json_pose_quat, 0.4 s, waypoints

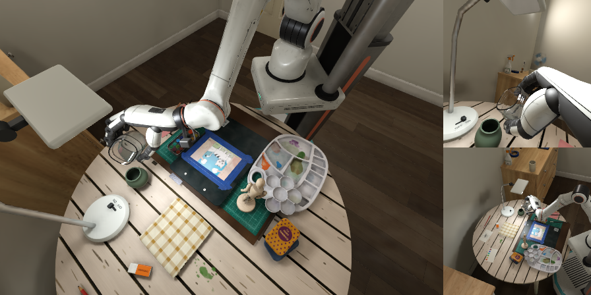R 664 350 119, 64 25 -73, 75 -41 52, 73, tips 22 20 177, 30 113 178, 5 114 178, -18 114 173, -39 111 155. Camera 402 651 596, -5 -50 -86, -99 10 0
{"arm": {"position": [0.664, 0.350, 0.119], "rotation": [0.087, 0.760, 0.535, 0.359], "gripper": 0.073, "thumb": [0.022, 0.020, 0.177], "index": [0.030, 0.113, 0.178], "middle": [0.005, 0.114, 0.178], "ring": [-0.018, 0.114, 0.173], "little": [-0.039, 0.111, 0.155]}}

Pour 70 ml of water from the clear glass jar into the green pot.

{"arm": {"position": [0.663, 0.359, 0.114], "rotation": [0.166, 0.745, 0.567, 0.308], "gripper": 0.058, "thumb": [0.022, 0.059, 0.169], "index": [0.029, 0.092, 0.175], "middle": [0.006, 0.102, 0.176], "ring": [-0.018, 0.109, 0.172]}}
